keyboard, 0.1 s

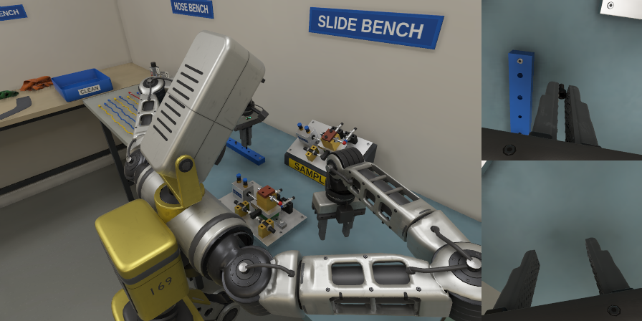R 197 572 515, 0 100 0, 99 0 12, 50. L -13 538 925, 0 100 1, -84 0 -54, 9. Base. Camera 659, -3 55 83, 100 6 0

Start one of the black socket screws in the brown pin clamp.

L> d4 r5 s27 e1 x9
